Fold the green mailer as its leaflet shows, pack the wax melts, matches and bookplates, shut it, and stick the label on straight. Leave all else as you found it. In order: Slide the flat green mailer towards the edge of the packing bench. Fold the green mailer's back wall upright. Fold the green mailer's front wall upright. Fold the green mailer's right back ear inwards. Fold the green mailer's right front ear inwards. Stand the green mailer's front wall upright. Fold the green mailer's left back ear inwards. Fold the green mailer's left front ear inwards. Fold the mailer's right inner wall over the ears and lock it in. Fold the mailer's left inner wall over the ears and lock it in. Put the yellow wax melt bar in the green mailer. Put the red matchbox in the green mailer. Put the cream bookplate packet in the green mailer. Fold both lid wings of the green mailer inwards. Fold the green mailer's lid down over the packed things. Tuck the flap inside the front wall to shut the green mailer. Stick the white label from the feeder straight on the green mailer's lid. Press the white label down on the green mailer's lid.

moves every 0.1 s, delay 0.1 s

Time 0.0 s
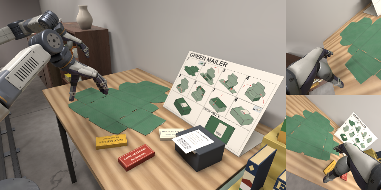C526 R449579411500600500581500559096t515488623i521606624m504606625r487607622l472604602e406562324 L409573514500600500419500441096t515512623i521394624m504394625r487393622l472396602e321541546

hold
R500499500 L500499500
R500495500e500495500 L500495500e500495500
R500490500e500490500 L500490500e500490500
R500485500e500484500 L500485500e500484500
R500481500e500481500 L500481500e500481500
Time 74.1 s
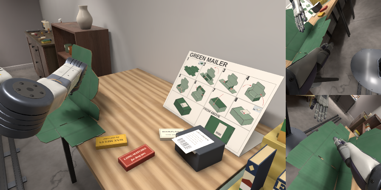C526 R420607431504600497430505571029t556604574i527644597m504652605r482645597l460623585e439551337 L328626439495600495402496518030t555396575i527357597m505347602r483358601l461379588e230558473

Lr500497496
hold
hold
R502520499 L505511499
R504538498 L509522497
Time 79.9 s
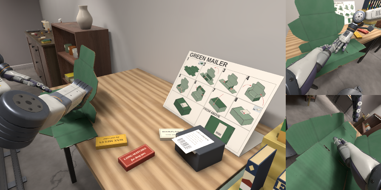C526 R421626432501600501430500572030t556604574i527643597m505654601r483644598l460623585e434558338 L369600445524583449410500457038t572412585i525366607m505354609r483360603l461378586e255584462

Lt442587531m500528511r503526514l509514513
Li498513506m500518505r502518508l507509508
Lt469528500m500512502l504505504
Lt492512497m500507501r501506501l502505503
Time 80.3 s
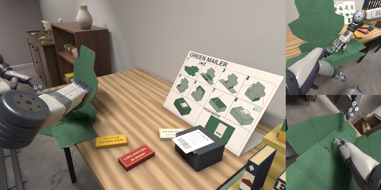C526 R421626432501600501430500572029t556604574i527643597m504653602r483644598l460623585e434558338 L369600445524583449410500457096t523505625i521393624m504389625r487388621l470392600e255584462

Lt494505498l502503502
Lr500503500
Ll501501501
Ll501500500
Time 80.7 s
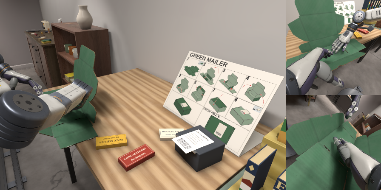C526 R421626432501600501430500572029t556604574i527643597m504653602r483644598l460623585e434558338 L369600445524583449410500457096t516512623i521394624m504394625r488393621l472395602e255584462

hold
hold
Ll499499500
hold
hold
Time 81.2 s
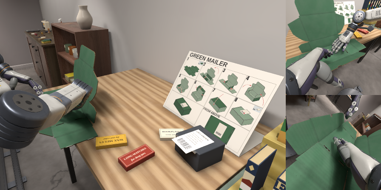C526 R421626432501600501430500572029t556604574i527643597m504653602r483644598l460623585e434558338 L369600445524583449410500457096t515512623i521394624m504394625r487393622l473396603e255584462

hold
hold
hold
hold
Rm501482516
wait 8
L506507506505498505500t500499501i500501501m500501500r500501500
L512513511511496510500i500502501l500501501
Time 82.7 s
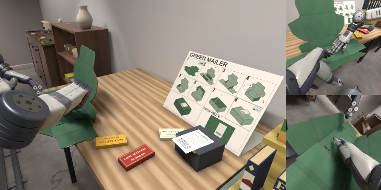C526 R421626432501600501430500572029t556604574i527643597m504653602r483644598l460623585e434558338 L369600445524583450410500457096t515512623i521394624m504394625r487393622l472396602e255584462

L516517514514495512500m500501500r500501500
L516517513514496512500m500501500r500501500
L513518511512496510500t500499500
L510520509508497507500
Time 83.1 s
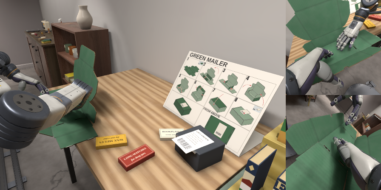C526 R421626432501600501430500572029t556604574i527643597m504653602r483644598l460623585e434558338 L374607451512594467413494451096t515511623i521396625m504395625r488395622l472397603e267590460

L508521507504499505500
L508518506500501504500
L512509507497502506500
L517500510494503509500
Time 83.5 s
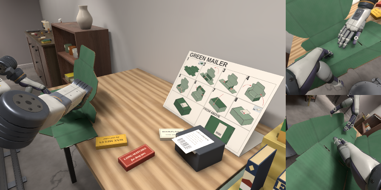C526 R421626432501600501430500572029t556604574i527643597m504653602r483644598l460623585e434558338 L377614454506596471414490450096t515510623i521396625m504395625r488395622l472397603e273592459

L520495512493503511500
L520495513494503511500
L521495513494504510500t500495502
L520497512494504509500t499494502
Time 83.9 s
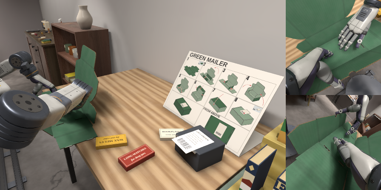C526 R422626432501600501430500572029t556604574i527643597m503653602r483644598l460623585e434558338 L383613458491592463415473455096t516515622i521396625m504395625r488395622l472397603e288593465

L516500510494503509500t499491503e531495519
Rm503483516 L509504506494503509500t498489503e521493523
L502508503495503509500t498488503e512495517
Rm504483516 L498511500495502508500t498487503e506498507
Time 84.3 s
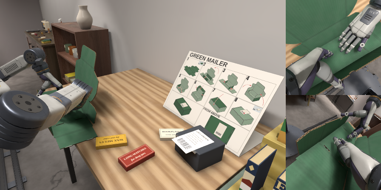C526 R422626432501600501431500572029t556604574i527643597m503653602r483644598l460623585e434558338 L388612460477587456417459462096t517516622i521396625m504395625r488395622l472397603e301591472

L497509499497501505500t497487503
Rm504484515 Lt496488503
Rm504484514 Lt495490502
Rm505485514 Lt495492502
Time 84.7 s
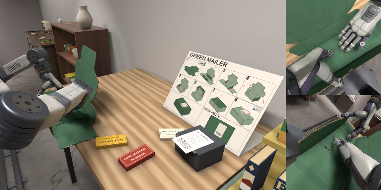C526 R422626432501600501431500572029t556604574i527643597m503653602r483644598l460623585e434558338 L387612460473585455418455464096t518511623i521396625m504395625r489393621l472397603e303591474

Rm505484514 Lt494493501r498502502
R502501496 Lt494494500r498503502
R503489495
R511482489 Lt494494501
R523482481497500498500m504487510 Lt494495501r498503501
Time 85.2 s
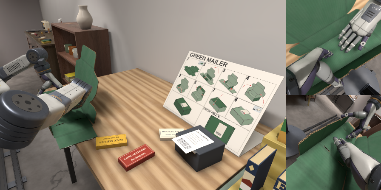C526 R422624431502600499431502572027t556604574i527643597m504649607r483644598l460623585e435557337 L387612460474586456418456464096t516510623i521396625m504395625r488394621l472397603e303591474

R533487473498501499500m501497502
R539491469499501500500m498507495 Lt495494501r498503501
R541493467499502500500m497511491e501480477
R541494467500502500500m497510491e501480479
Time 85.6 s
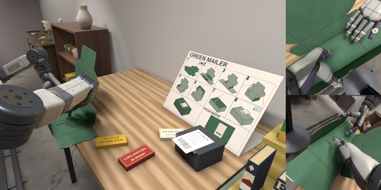C526 R433619421503600497431504572023t556604574i527643597m508640614r483644598l460623585e436551330 L388612460474586456418456463096t515512623i521396625m504395625r488395621l472397603e303591474

R541494466500502500500m498509491
R541494466
R541495469500502501500
R540497473 Lr498504502
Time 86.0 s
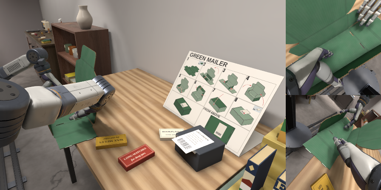C526 R450616407503600497433504574029t556604574i527643597m505652603r483644598l460623585e436544322 L387612460474586456418456464096t515510623i521396625m504395625r488394621l472397603e303591474

R538501482
R536506496500501500500
R533512511 Lr498505502
R528517524
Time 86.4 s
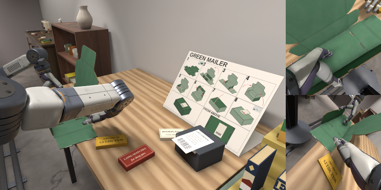C526 R465616399502600498434503575029t556604574i527643597m505653602r483644598l460623585e437543323 L387612460474586456418456464096t515510623i521396625m504395625r487394621l472397603e303591474

R519518534
R506516537
R492511533e503507522
R481505525499501499500
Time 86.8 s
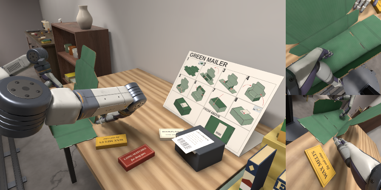C526 R472622410502600498435503576029t556604574i527643597m505653602r483644598l460623585e439550338 L388612460474586456418456464096t515510623i521396625m504395625r487395622l472397603e303591474

R474499511499503499500 Lr498505501
R472493494498504498500
R471490483498506498500
R470488482497508498500 Lr499505501
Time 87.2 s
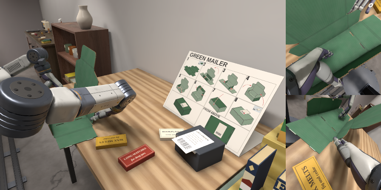C526 R463622415504600496437505578029t556604574i527643597m504653602r483644598l460623585e439550335 L388612460473586455418456464096t515510623i521396625m504395625r487395621l472397603e303591474

R468489486496509498500
R465489491495510498500
R464489496495512498500i502501499
R463489499495513498500
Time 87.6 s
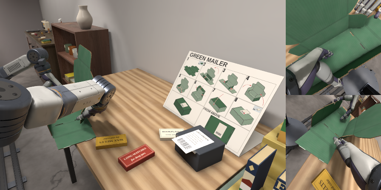C526 R450617409507599490448512585029t556604574i525643598m504653602r483644598l460623585e436544322 L387612460473585455418455464096t515510623i521396625m504395625r488397621l472397603e303591474

R464490503495514498500 Lt496496500r498502502
R464493508495514498500i502501499
R465496512495515499500 Lr498501501
R465498516496515499500 Lr498500501
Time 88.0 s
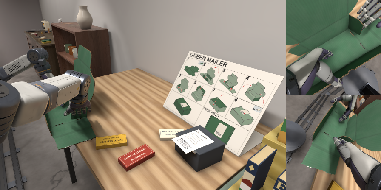C526 R436613409507598482466520592029t556604574i527644597m503652603r483644598l460623585e435542318 L387612460473585455418455464096t514509623i521396625m504395625r488398622l472397603e303591474

R468500519497516500500i499500500m501502498 Lt497496500r498499500
R471501523497517500500e501519521 Lt498496500r498498500
R475502526497518500500e501522527
R479502529497519500500m501502498 Lt498497501r498497500
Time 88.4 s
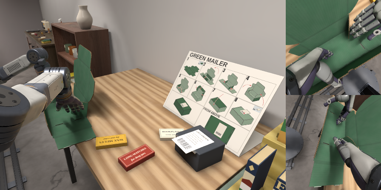C526 R422613415503597476487524596029t556604574i527644597m504653603r483644598l460623585e435548324 L387612460473585455418455464096t515508623i521396625m504395625r488398622l472397603e303591474

R485504527498519500500m501502497 L498509500
R492504524499517500500m500500499 Lr498496500
R497504517499512500500m500498501r499501499 Lr498495499
R500503510m500499500 Lr498494499
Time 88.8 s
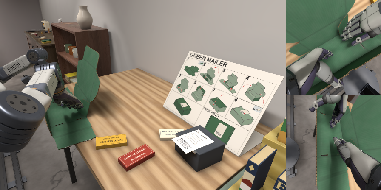C526 R415613426497596473512527596030t556604574i527644597m505653603r483644598l460623585e434557335 L387612460473586456418456464096t515510623i521396625m504395625r488398622l472397603e303591474

R501501503500501500500m500499500r499502498
R501501501m500499500 Lr497493499
Rm500504495
R501501501 Lr497492498
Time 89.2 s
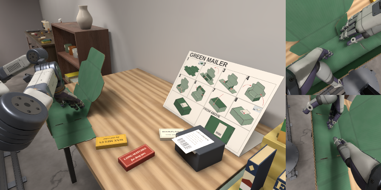C526 R414614428496596473516527595027t556604574i527644597m505648608r482645597l460623585e433559337 L387612460473585455418456464096t515510623i521396625m504395625r488398622l472397603e303591474

hold
Lr497492498
Lr497491498
Rm500499500
R502501500m500503496 Lr497491498
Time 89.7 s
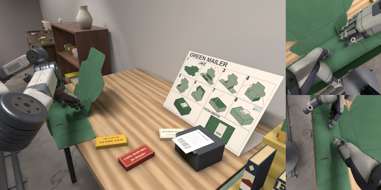C526 R414614428496596473516527595028t556604574i527644597m505650606r482645597l460623585e433559337 L387612460473585455418455464096t515510623i521396625m504395625r488397622l472397603e303591474

R502501499500498500500 Lr497490498
R505499492500494500500
R509498483501487500500
R514497476501483500500r500500499 Lr497489497
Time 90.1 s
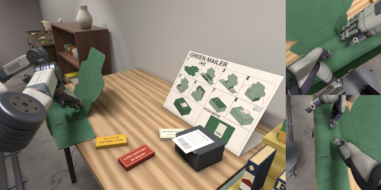C526 R415613425497596473511527596028t556604574i527644597m505650606r482646597l460623585e434558336 L387612460473585455418456464096t515510623i521396625m504395625r488397622l472397603e303591474

R516498476502483501500
R517499479502485501500m500499500
R518500482502487501500m500503496r500499501 Lr497488497
R520500485501488500500r500499501
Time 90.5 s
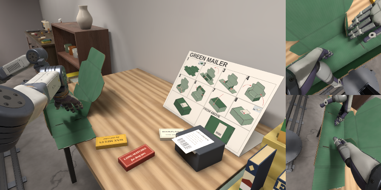C526 R421612416503597476489524596027t556604574i527644597m505648608r482646596l460623585e435549325 L387612460473585455418456464096t515510623i521396625m504395625r488397622l472397603e303591474

R521500487501489501500
R521501489501490501500 Lr497488497
R520502491502491501500 Lr497487497
R520503493502492501500 Lr497487496
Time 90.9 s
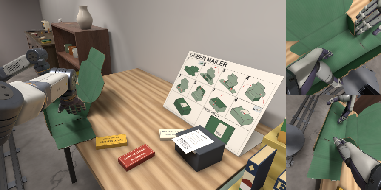C526 R429612410506598479474522594028t556604574i527644597m505650607r482644597l460623585e435543319 L387612460473585455418456464096t515510623i521396625m504395625r488397622l472397603e303591474

R520503495502492501500
R520504496502492501500
R520504497502492501500
R516503497501494501500 Lr496486496
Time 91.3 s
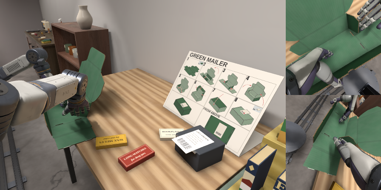C526 R437613408507598483463518591028t556604574i527644597m505650606r482644597l460623585e435541318 L387612460473585455418456464096t515510623i521396625m504395625r488396622l472397603e303591474

R509502499
R503502501500499500500
hold
hold
hold
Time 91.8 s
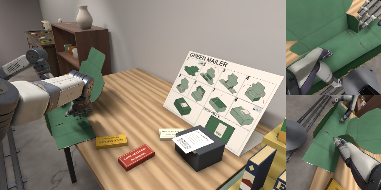C526 R440614407508598484459517590028t556604574i527644597m505650606r482644597l460623585e435540318 L387612460473586455418456464096t515509623i521396625m504395625r487396622l472397603e303591474

Lr497486495
R502502501
R503502502
hold
Lr496489497
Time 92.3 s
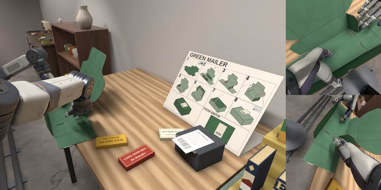C526 R440614407508598484459517590028t556604574i527644597m505650606r482644597l460623585e435540318 L387612460474586456418456464096t514509623i521396625m504395625r488393620l472397603e303591474

Lr496490498
hold
Lr496491498
hold
Lr496491497
Lr496492498
hold
Lr496493498
hold
Lr496493498
hold
Lr496494498
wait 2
Lr496495499
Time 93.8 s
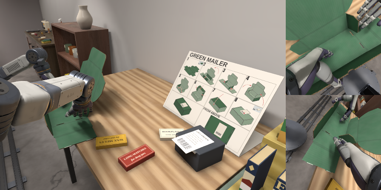C526 R440614408508598484459517590028t556604574i527644597m505650606r482644597l460623585e435540318 L387612460474586456418456464096t514509623i521396625m504395625r487393621l472397603e303591474

hold
hold
Lr496496499
hold
Lr496496500
hold
Lr497497500
hold
hold
hold
Lr497497500
hold
Lr497498500
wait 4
Lr497498500
hold
Lr497499500
hold
hold
Lr497499501
hold
hold
hold
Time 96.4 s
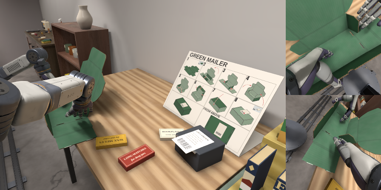C526 R440614408508598484459517590028t556604574i527644597m505650606r482644597l460623585e435540318 L388612460474586456418457464096t514510623i521396625m504395625r487395622l472397603e303591474

hold
Lr497499500
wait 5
Lr497500500
hold
hold
Lr497500501
Lt499495501
R500501501
R489496493501504500500
R473490483503509500500 Lr497500501
R462484474504512500500
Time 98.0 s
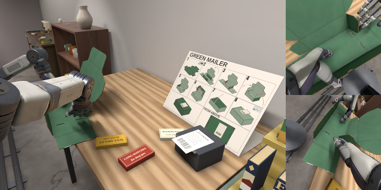C526 R439613407507599485461517590028t556604574i527644597m505650606r482644597l460623585e435540317 L388612460474586456418456464096t515509623i521396625m504395625r487395622l472397603e303591474

R458483472504512500500
R459483473504512501500
R460485474505511502500
R460491475506509504500
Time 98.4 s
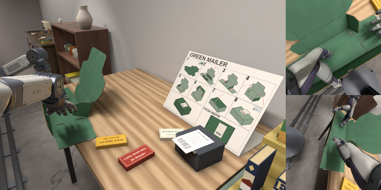C526 R422607396505599490476511597028t556604574i527644597m505650606r482644597l460623585e428527302 L388612460474586456417457464096t515509623i521396625m504395625r487395622l472397603e303591474

R460498477507506506500
R462505480508504506500
R467510485508502505500
R470513488508501504500
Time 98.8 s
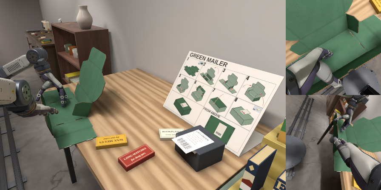C526 R406605387499600499486500599028t556604574i527644596m505650606r482644597l460623585e423513295 L388612460474586456417457464096t515509623i521396625m504395625r487395622l472397603e303591474

R475516491505502502500
R480520493501504500500
R488524498497505498500
R497528501495504496500 Lr497500500
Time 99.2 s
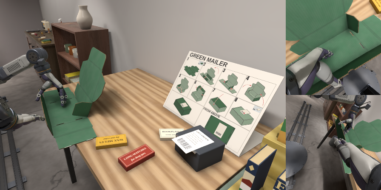C526 R395611383496600507489493599028t556604574i527644596m505650606r482644597l460623585e422514294 L388612460474586456417457464096t515509623i521396625m504395625r487395622l472397603e303591474

R510522504494502496500
R523508506493499496500
R532495510492497496500
R533489513492494497500
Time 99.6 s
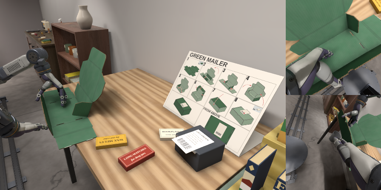C526 R398619383501600499492501600028t556604574i527644596m505650606r482644597l460623585e423523296 L388612460474586456418456464096t515509623i521396625m504395625r487395621l472397603e303591474

R532487516492492496500r500501500e511502512
R530486519491490495500
R527486523490489494500r498501500
R523485525490487493500
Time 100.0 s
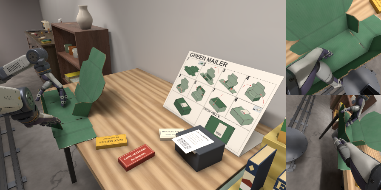C526 R410614388508599488482514597028t556604574i527644596m505650606r484645598l460623585e428524301 L388612460474586456418456464096t515509623i521396625m504395625r487395621l472397603e303591474

R520485527490486492500r497500500 Lr497500501
R518487528490486492500r498498502
R515489530490486494500r498498502
R512491533489485495500m499504494r500502497
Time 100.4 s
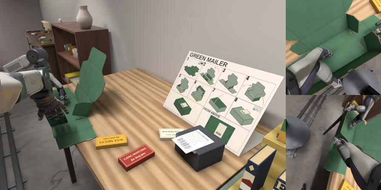C526 R419608398521595477466530589028t556604574i527644596m505649607r482644599l460623585e435531312 L388612460474586456418456464096t515509623i521396625m504395625r487395621l472397603e303591474

R508492536488485496500r501502497
R503493537488487497500m499505493
R495495533487492499500i500501499m499504495
R485497527487498500500m500499500e510510556
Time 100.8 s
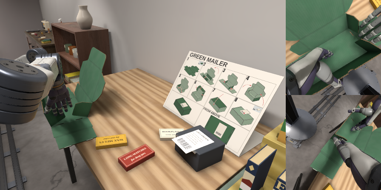C526 R423604411532589467452545575028t556604574i527642598m504651606r482645597l460623585e443538333 L388612460474586456418456464096t515509623i521396625m504395625r487395622l472397603e303591474

R479499518489503500500i500502498m500499500
R480500508493506499500m500499500
R485501501496506499500i501502497m500505494
hold
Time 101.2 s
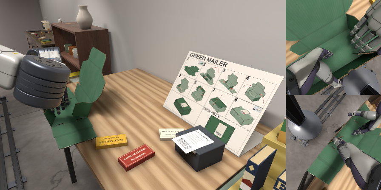C526 R416603418532583454453556568027t556604574i526644597m504647609r482645597l460623585e445542351 L388612460474586456417456464096t515509623i521396625m504395625r488395622l472397603e303590474

Ri501502497m500506493
R501501501i501500499
hold
Ri501499501m500499500
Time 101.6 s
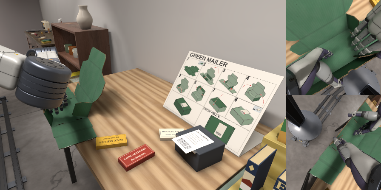C526 R414603418532582452455557569028t556604574i526644595m504651606r482645597l460623585e445543352 L388612460474586456417457464096t515509623i521396625m504395625r487395622l472397603e303590474

Ri501501499
Rm500503495
Ri501500500
Ri501499501
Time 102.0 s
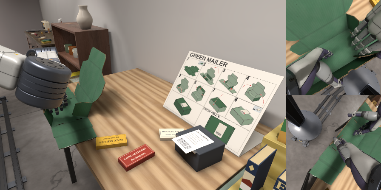C526 R414603418532582452455557569027t556604574i526644595m504648608r482645597l460623585e445543352 L388612460474586456417457464096t515509623i521396625m504395625r487395622l472397603e303590474

R502500501
R504500500501499500500i501499502
R510501497503497500500i501500501
R519501493507495501500i501499502m500499500
